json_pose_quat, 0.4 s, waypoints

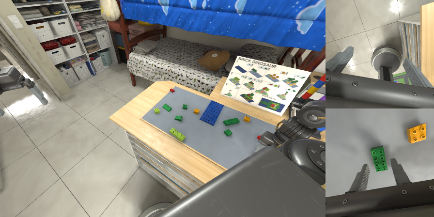R 146 -587 68, 0 0 -100, -95 -32 0, 47. L 591 259 360, 0 0 -100, 0 -100 0, 110. Base. Head -26 46. Camera 122 -35 652, 63 -30 -72, -44 -90 0
{"right": {"position": [0.146, -0.587, 0.068], "rotation": [0.002, -0.813, 0.583, 0.000], "gripper": 0.047}, "left": {"position": [0.591, 0.259, 0.360], "rotation": [0.000, 1.000, 0.000, 0.000], "gripper": 0.110}, "base": [0.000, 0.000, 0.000], "head": [-0.451, 0.801]}

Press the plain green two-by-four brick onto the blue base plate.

{"right": {"position": [0.144, -0.587, 0.066], "rotation": [0.002, -0.813, 0.582, 0.000]}, "left": {"position": [0.592, 0.259, 0.360]}}
